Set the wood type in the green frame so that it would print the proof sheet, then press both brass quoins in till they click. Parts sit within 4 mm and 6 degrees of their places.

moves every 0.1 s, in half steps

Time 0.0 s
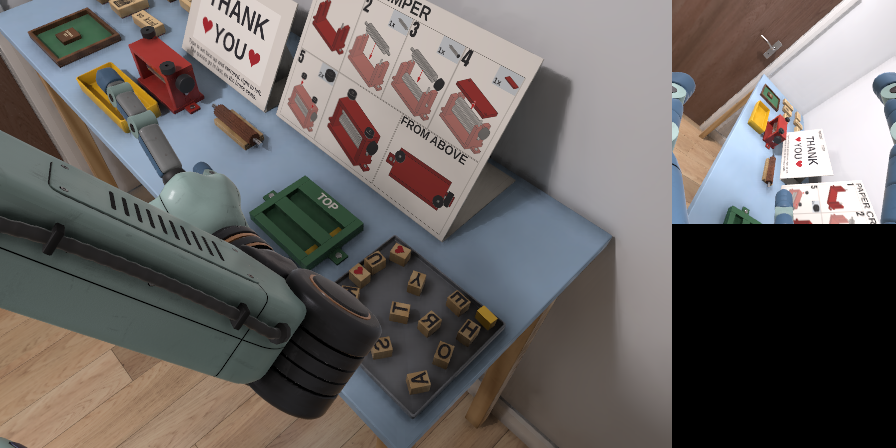C552 R450588335432507573567466565142t500418647i571541647m429541647e426529287

hold
B504497501
B514490503
B526482506
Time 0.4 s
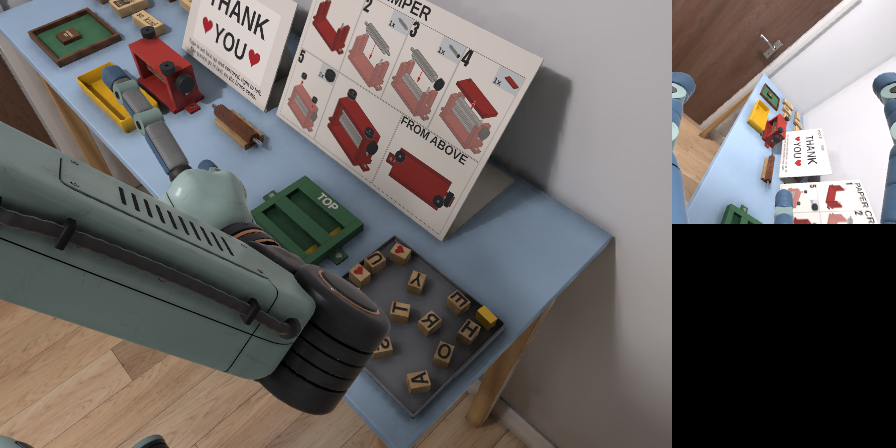C552 R453588335432507573567465566142t500418647i571541647m429541647e429529288

B534477507
B536475508
B531478507
B521485505
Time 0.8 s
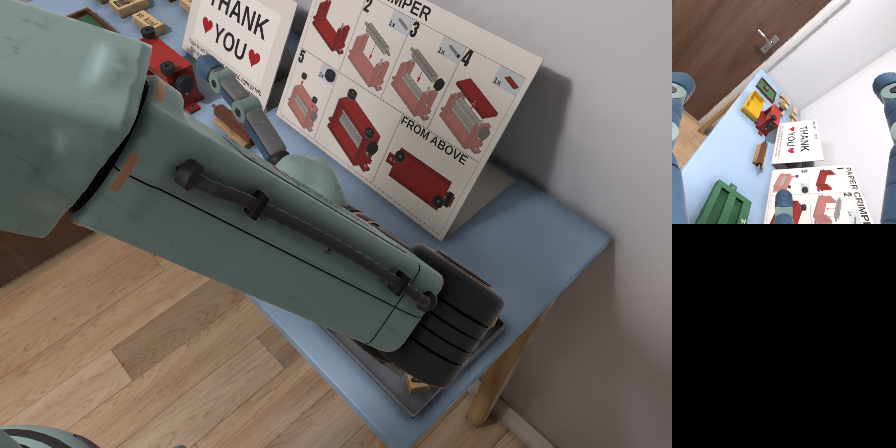C552 R471588339430507571566466567142t500418647i571541647m429541647e446529290

B508495502
hold
hold
hold
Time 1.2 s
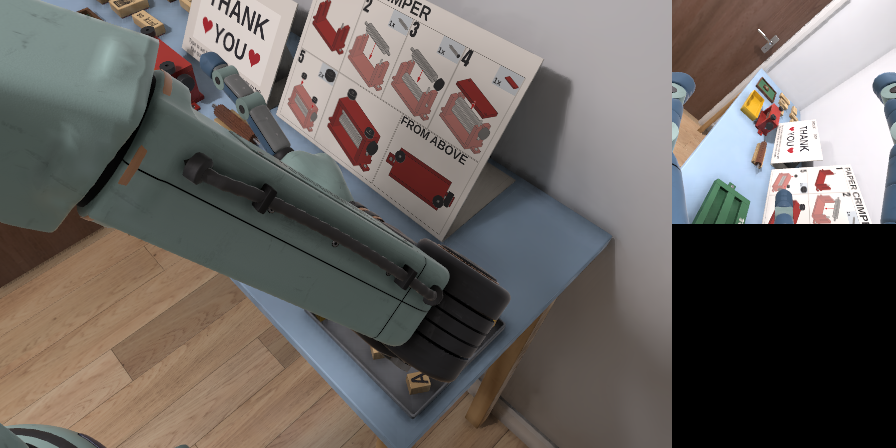C552 R471588339430507571565466567142t500418647i571541647m429541647e448529291

hold
hold
hold
hold
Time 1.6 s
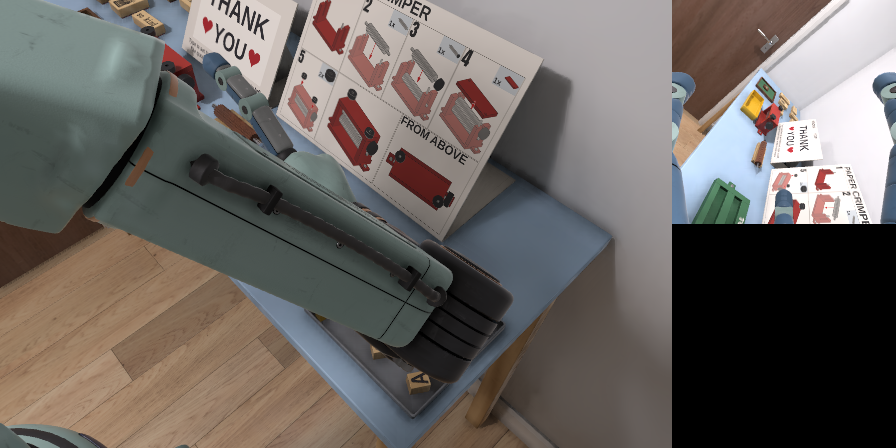C552 R471588339430507571565466567142t500418647i571541647m429541647e448529291

hold
R501508505493502503500t500507500i494497500m506497500
R501516510484506504500t500512500i490494500m510494500
R501528517473510507500t500511500i490494500m510494500
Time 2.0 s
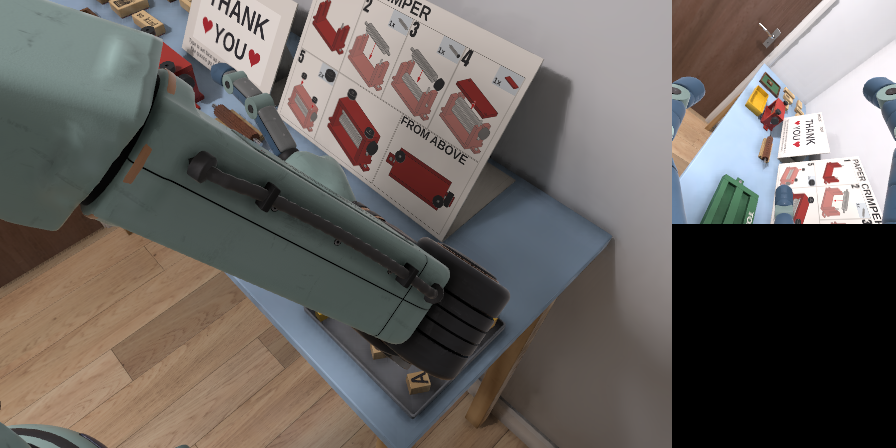C552 R472591341432511573568473568129t500428647i563536647m437536647e448529291

R502538524462514509500t500504501i498499501m502499501
R505546526456518511500t500508502i487493502m513493502
R507548523456520511500t500499499i498499499m502499499
R509548520456522511500t500499498
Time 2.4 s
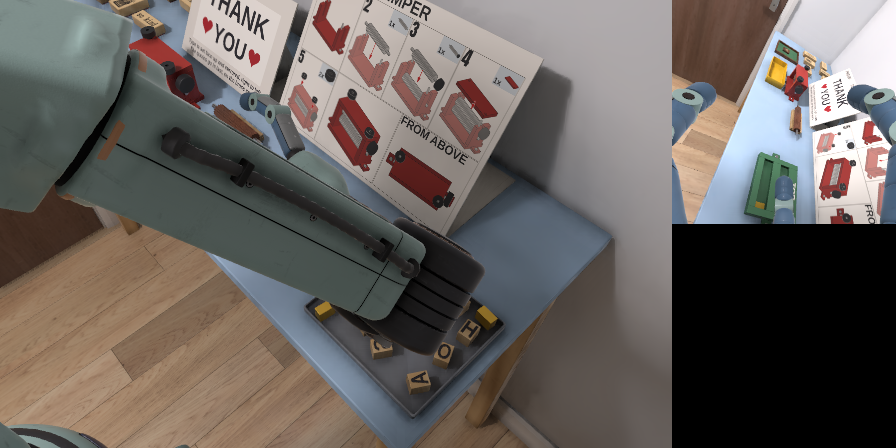C552 R473601346440530574578500563115t500432647i555532648m445532648e445528292

R511548521456526511500t500498499i501500499m499500499
R513546517459528510500t500512501i485491501m515491501
R515544514461530511500t500502500i501501500m499501500
R517544510461534511500i505503499m495503499
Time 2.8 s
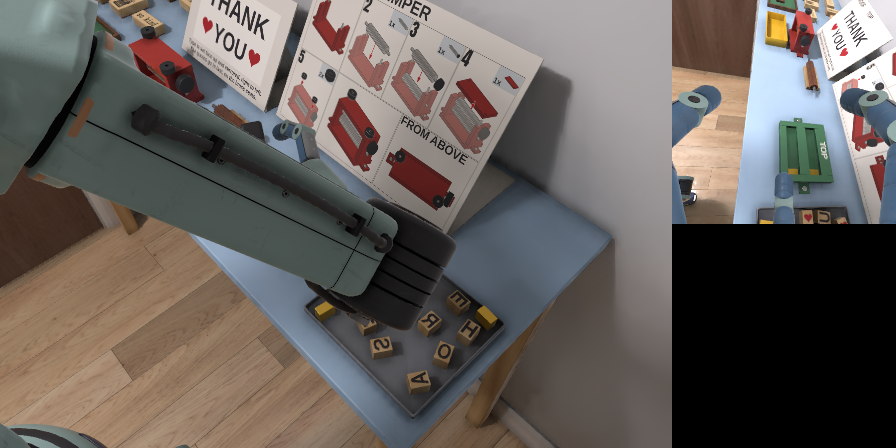C552 R477612350453548574588524541107t500436647i552530648m448530648e442526292

R518542509462534509500
R519542507464536509500
R523540505467538508500
R525536501469540509500
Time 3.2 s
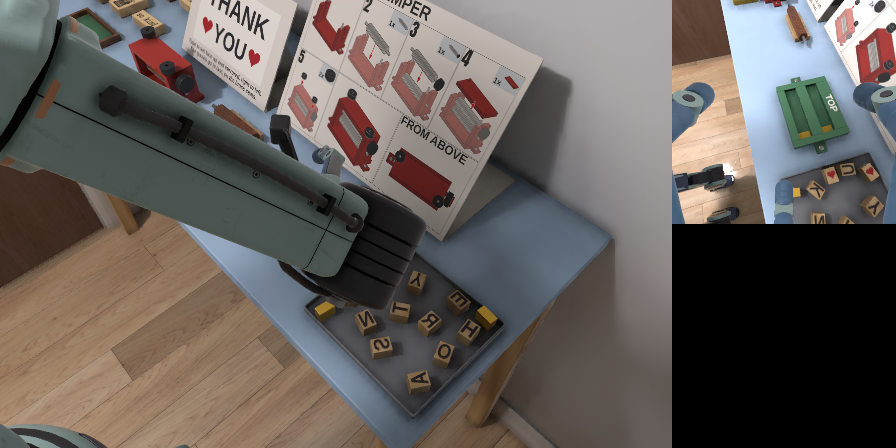C552 R482622351468564570592538507118t500433647i558533647m442534647e438525293

R526534499470542507500
R527532498473544507500
R526530495475544506500
R530530493476546504500
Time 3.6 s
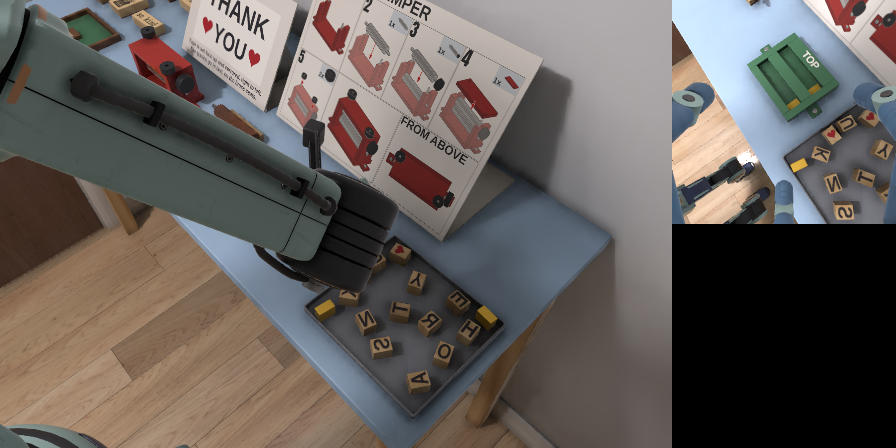C552 R488629350486576563586541469118t500433647i558534647m442534647e435524293

R531526491479548504500
R530522490482548503500
R531520488485550502500
R533516487487550499500
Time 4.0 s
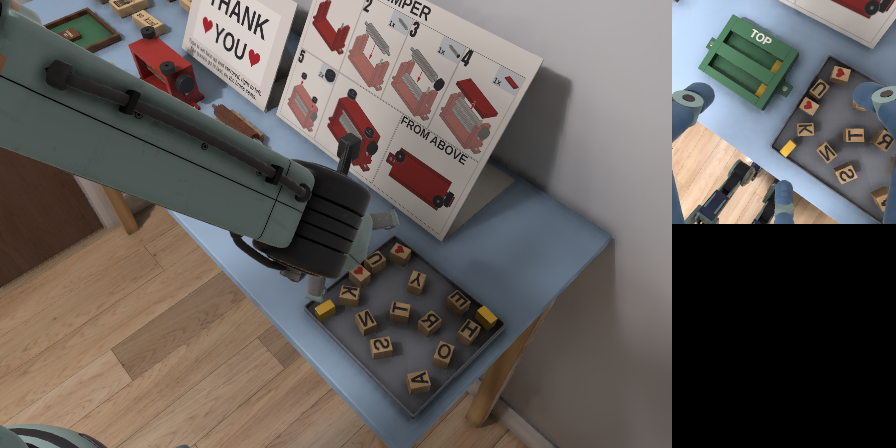C552 R496634348506584555567537435118t500433647i558534647m442534647e432523293

R533514485489550498500
R534510483492552498500
R534506483495552497500
R532504482499550495500
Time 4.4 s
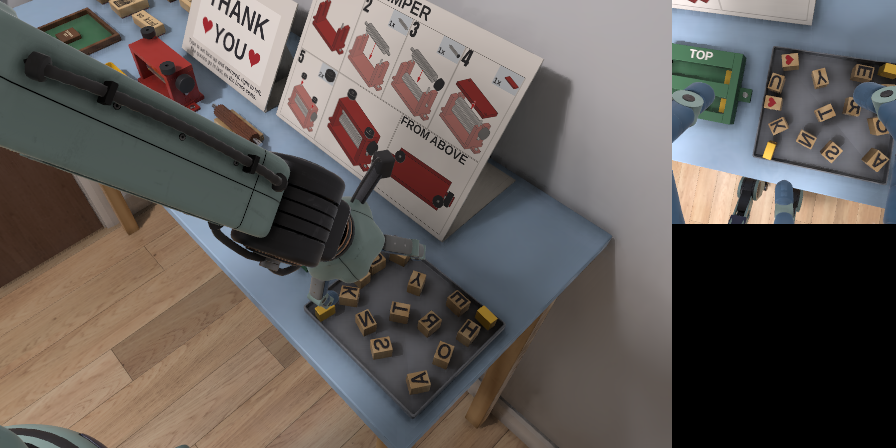C552 R504636344526586544538533413118t500433647i558534647m442534647e430523292

R530502481500550493500
R531500479501548491500
R529498480501542487500
R525496482498528485500
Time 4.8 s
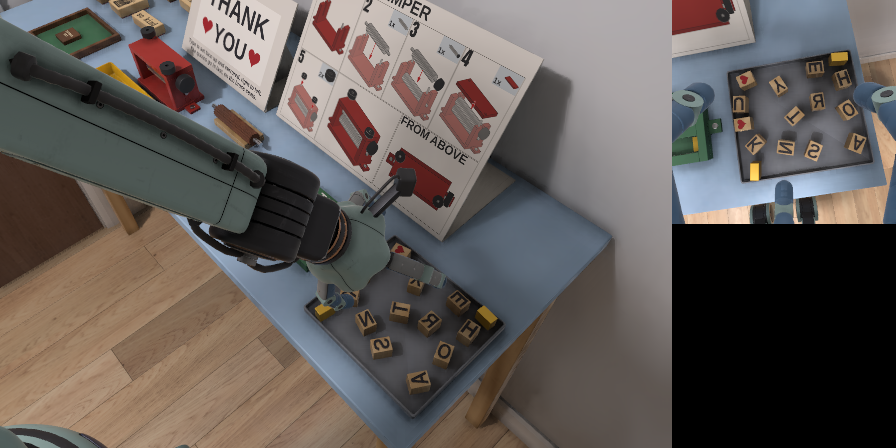C552 R511636339546583533510532406118t500433647i558534647m442534647e428522292

R517496487494514487500
R509498494495504492500
hold
hold
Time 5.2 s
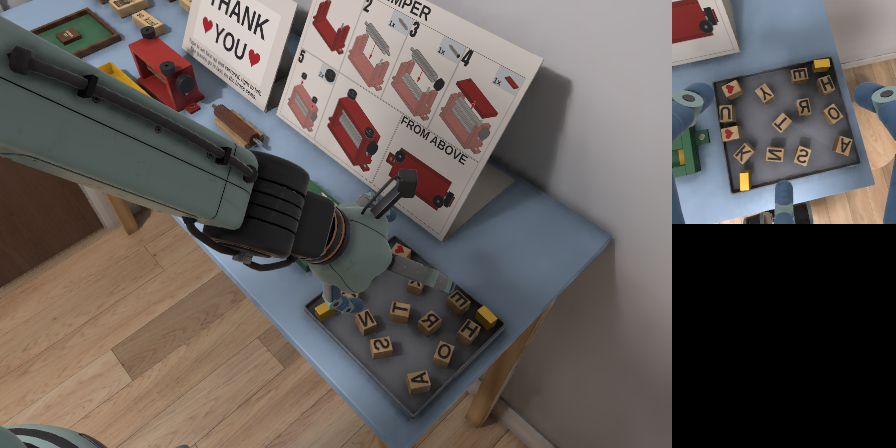C552 R513636338551581529508529405118t500433647i558534647m442534647e428522292

R502502513501498503500t500509500i495497500m505497500
R506502529504492505500t500515500i489494500m510494500
R511504551500480507500m510494500
R513506567495466504500t500506500i490494500m510494500
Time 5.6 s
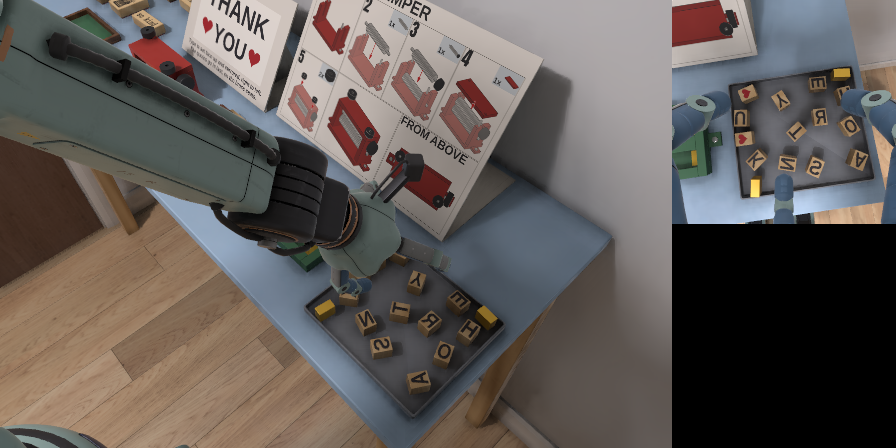C552 R514637346544583534517530406095t500447647i549528647m451528647e431523294

R511508563483446497500i490494500m511494500
R508508552475428487500t500502500i490494500m511494500
R505508545473420483500t500505500i490494500m510494500
R503512542472418481500t500508500i490494500m510494500
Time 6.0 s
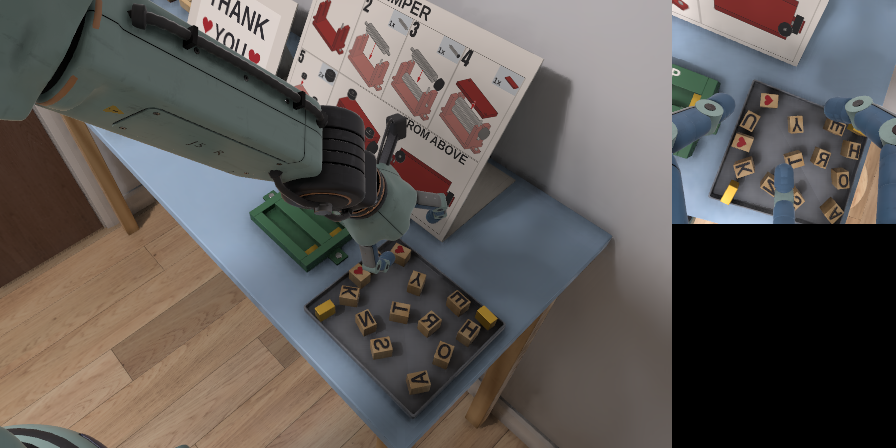C552 R516639357532586539566509425074t500450647i537521647m463521647e439527299

R503514537472418481500t500511500i490494500m510494500
R503514534474418482500t500512500i489494500m510494500
R503516530474416482500t500512500i491495500m506497500
R502518527475416480500t500512500i495498500m504497500
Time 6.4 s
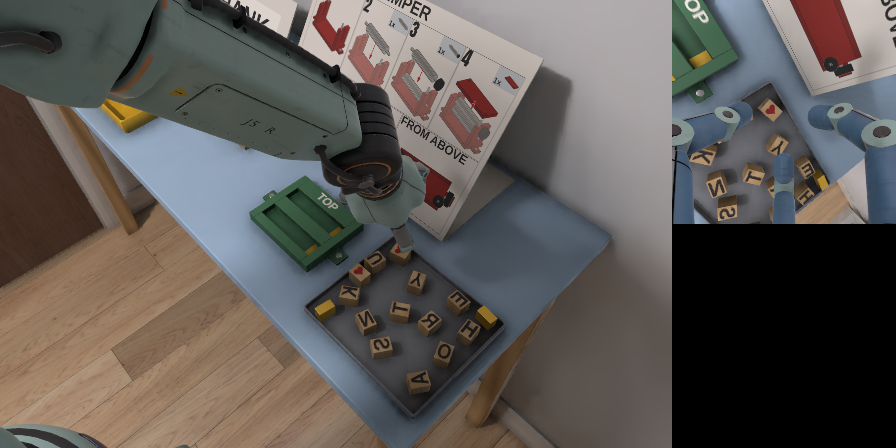C552 R516643364521590537597486479047t500465647i525515647m474515647e445531304

R502520524476416481500t500503499i496498499m504498499
R501520522477416484500t500510496i486492494m516491494
R503520518477416484500t500504499i496497499m504498499
R504520516477414484500t500510498i490494496m509495496
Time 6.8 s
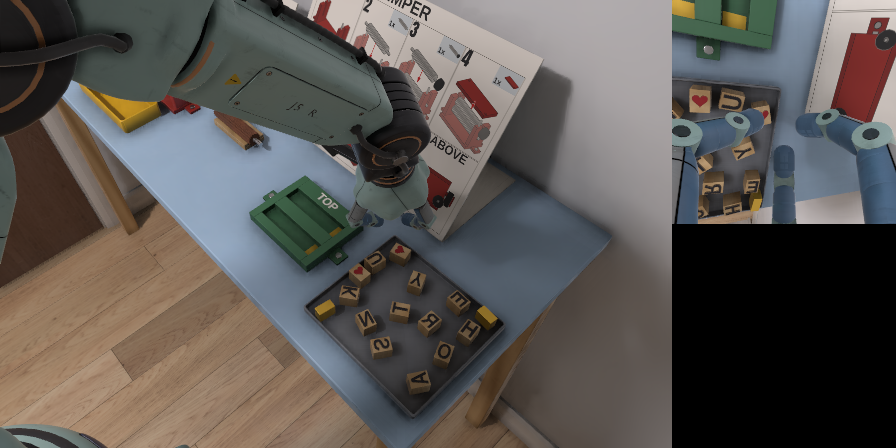C552 R516647368511594531587476544028t500474645i517510644m483510644e451535309

R504522512479414485500t500497502i504502502m496502502
R504522509479414488500t500498502i507504503m494504503
R506522506479414488500
R509522505479414488500
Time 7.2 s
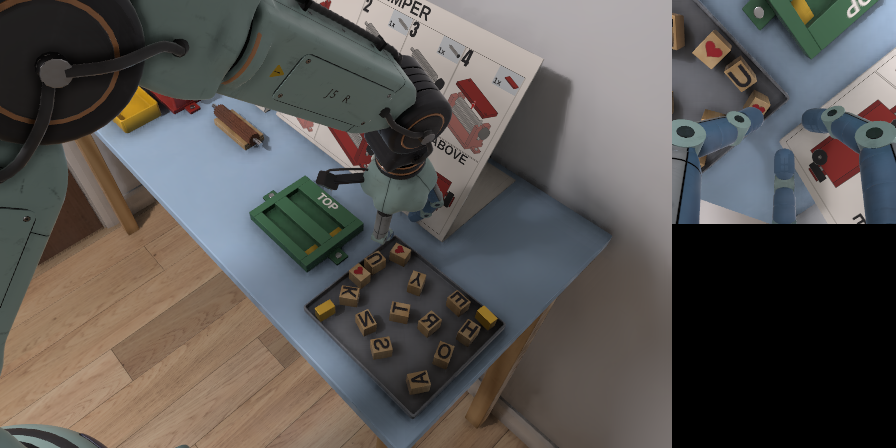C552 R517652370504598520538480590037t500473647i522513647m478513646e456541315

R510522503480414490500
R509522501481414493500m499500500
R511522497480416495500
R512520496481422496500
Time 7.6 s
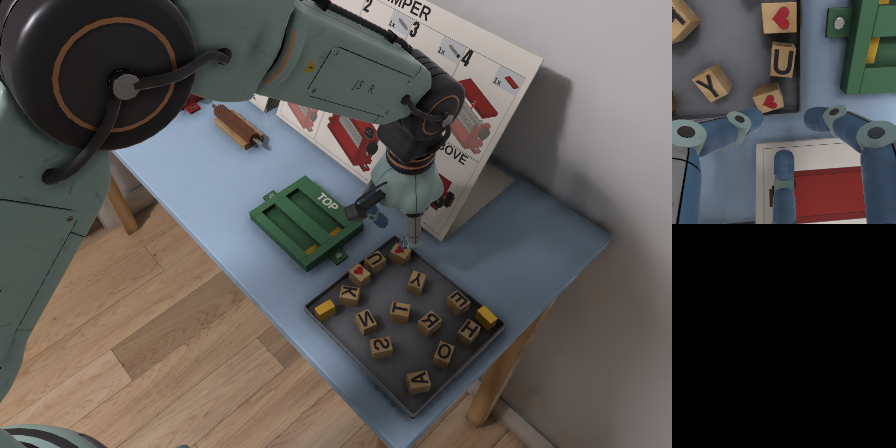C552 R519657369500600506475494597038t500473647i523513647m477514647e461547320

R509514496485442498500
R505508499491466499500
R503504499496484500500
hold
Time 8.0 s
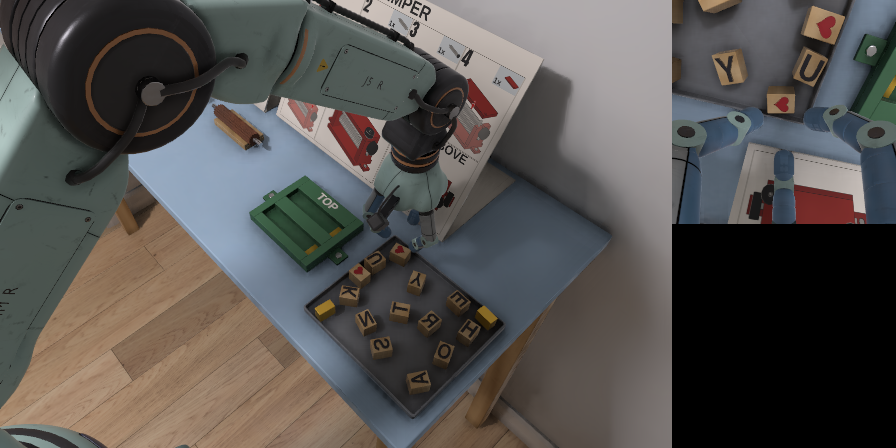C552 R520658369500600500453500588038t500473647i523513647m477514647e463550322

hold
hold
R500512496
R502524492500502500500
R501530494
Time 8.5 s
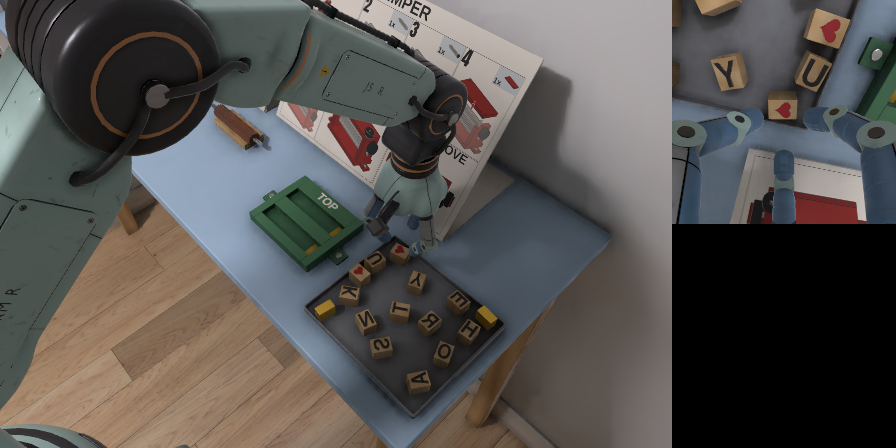C552 R521661368500600500454500589038t500473647i523513647m477514647e464551323

R501528498500502500500
R498524499
R498518499
R500510500
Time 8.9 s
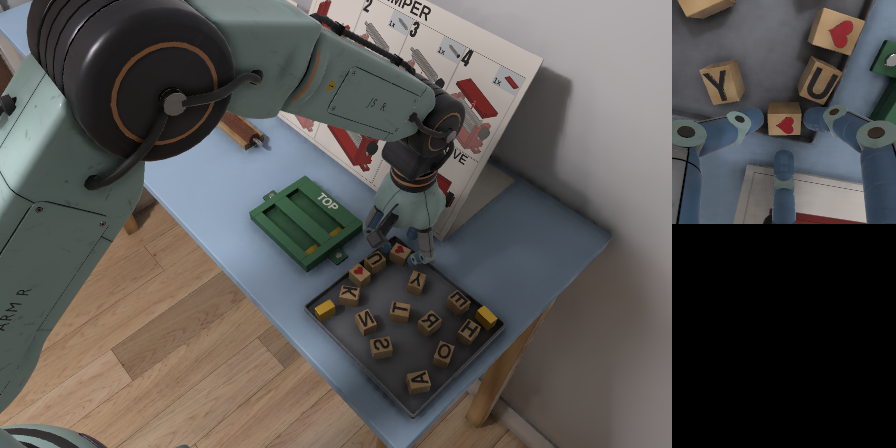C552 R521666367499600500454500589038t500473647i523513647m477513647e465554324

hold
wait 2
Rt500505500i495497500m504497500
hold
Rt500505500m504498500
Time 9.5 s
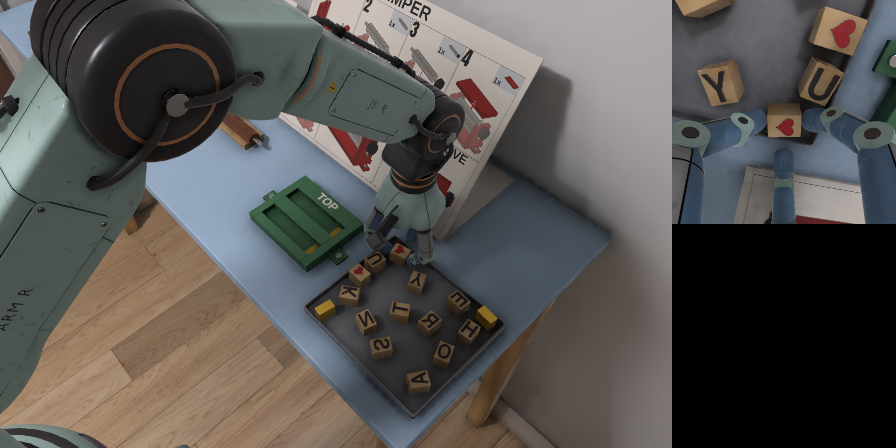C552 R521666367499600500454500589031t500476647i520512647m479512647e465554324

Rt500503499i496498498m504498498
Rt500504498i494496497m505497498
Rm504498498
R500492500t500505498i495495498m504498499
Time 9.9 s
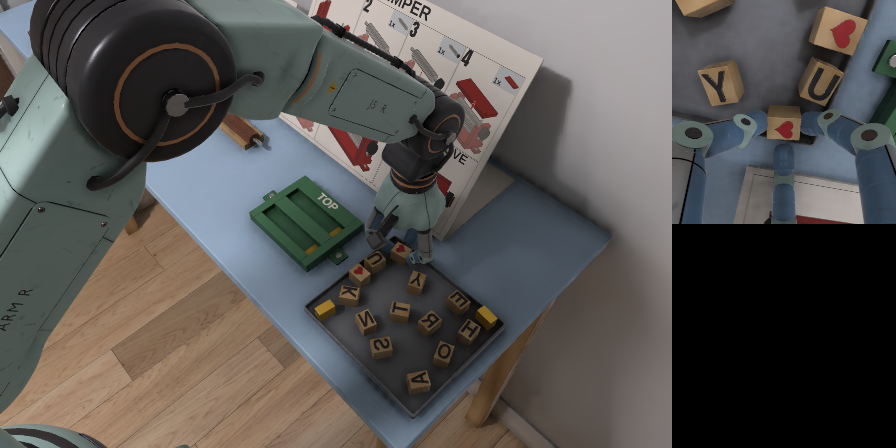C552 R521666367500600500454500589025t500478646i518512646m484509645e465554324

R500476500i496495498
R491460504500514500500
R476448509502538501500
R455454517502558504500
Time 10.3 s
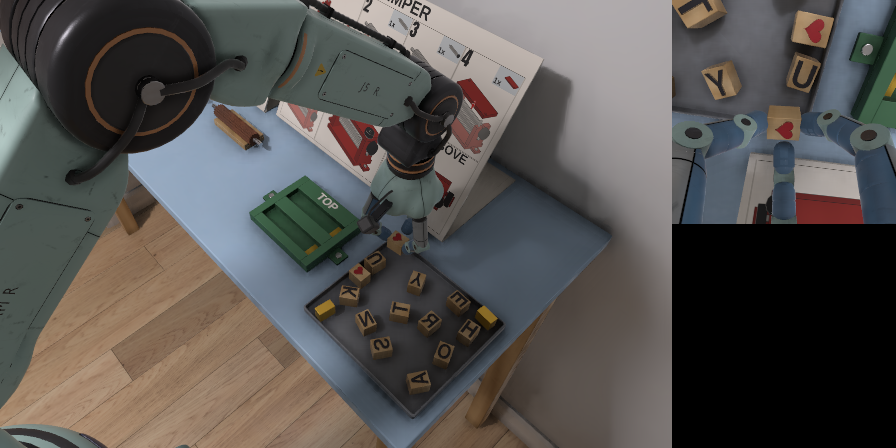C552 R518659368499600501466499594023t500478646i517512646m486508644e462549322

R434474523504572505500
R422492525505580503500
R419498526505580503500i497494498
R418498527507580504500
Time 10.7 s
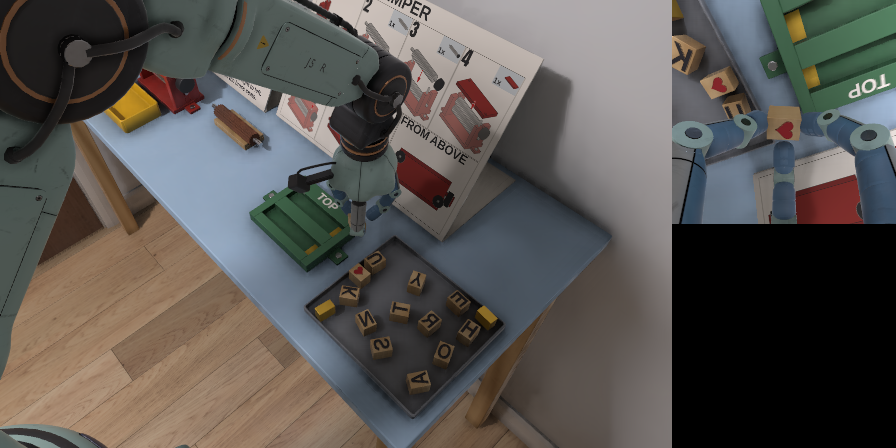C552 R502655374499600505523496597023t500478646i517512646m486508644e453542321

R420498528508582502500
R421500527506582501500
R418500527507580500500
R418502527507580500500
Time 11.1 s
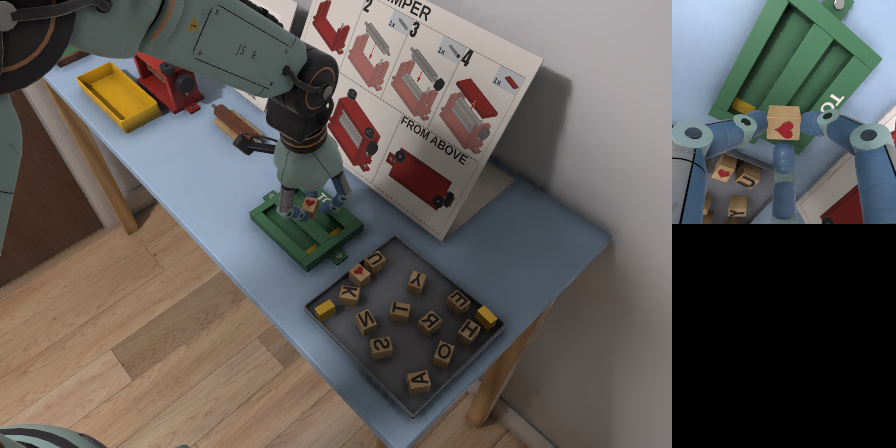C552 R485655380504599510574491566023t500478646i518511646m487508644e444537320

R423506526505576499500
R439512519504564498500
R464516513503544499500
R484514507502526501500
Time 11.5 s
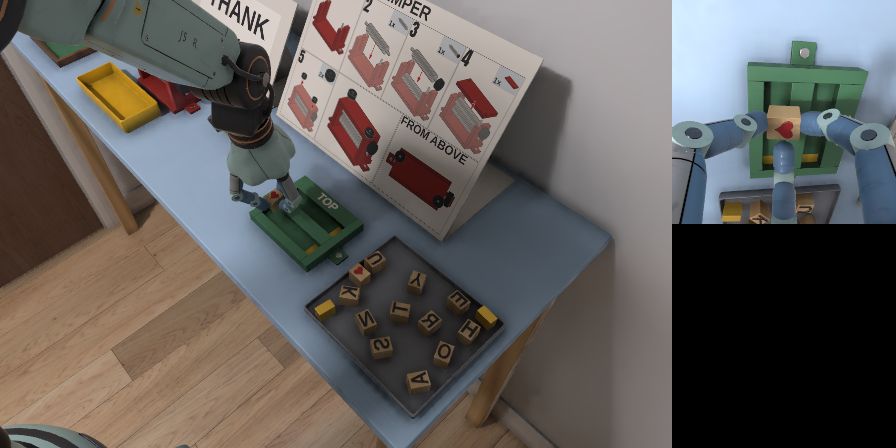C552 R472657384510599510596488526023t500478646i518511646m487508644e438536322

R495508501
R498502499502502501500
hold
Ri498493498
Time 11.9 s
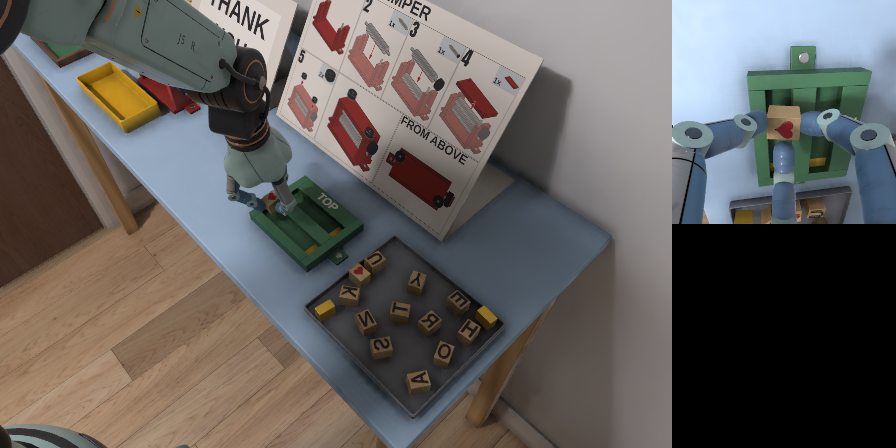C552 R471659384510599510597488521023t500478646i518511646m487508644e438536323

R499502502500498500500
R496502507500494500500
R494508506500492500500
R496516502
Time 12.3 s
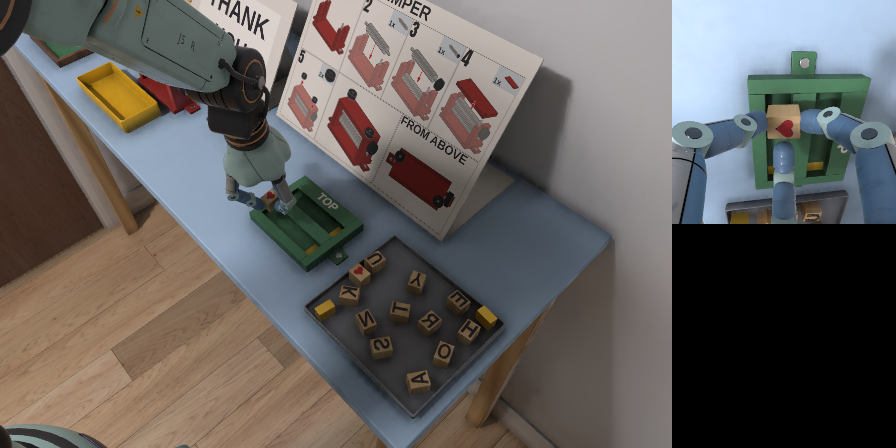C552 R471659385509599510596488524024t500478646i519510646m487508644e438536323

R499520502i496495498
R500516500
R498510499
R497506498
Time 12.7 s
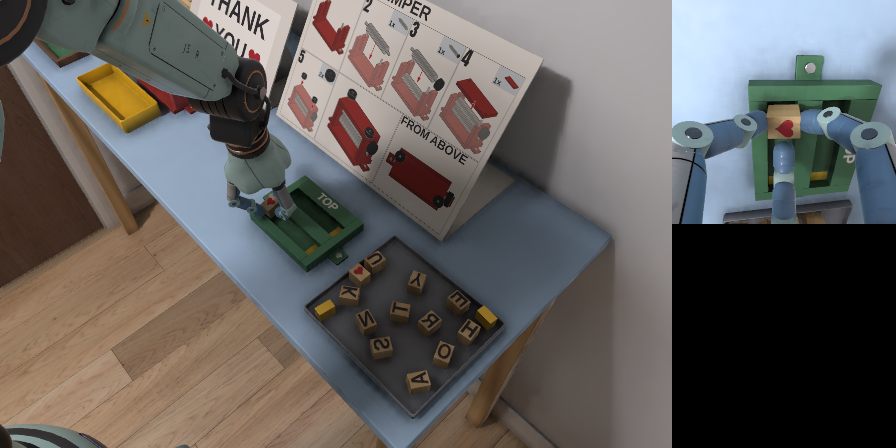C552 R470663385509599510596488525024t500478646i519511646m487508644e439538325

R498506499497500505500
R503508502491500511500
R504510505487500513500
R504512505488500512500
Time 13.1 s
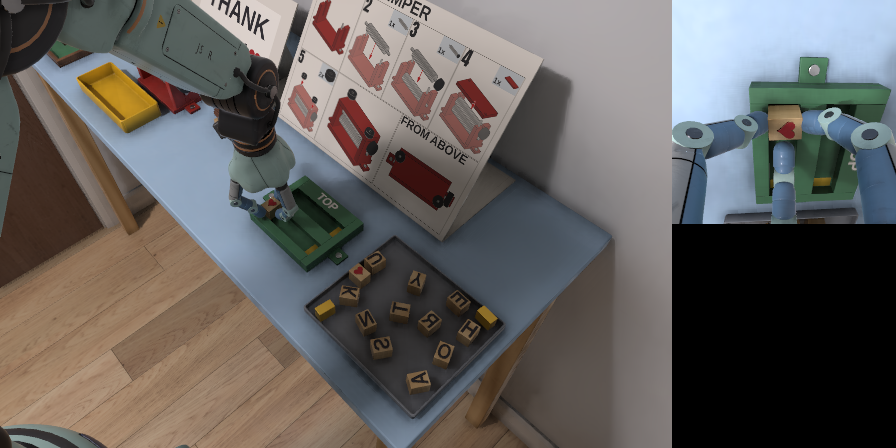C552 R470664386503600505597496525023t500479646i519512646m487508644e441540328

R502510504492500509500
R500502504
R497500505
hold
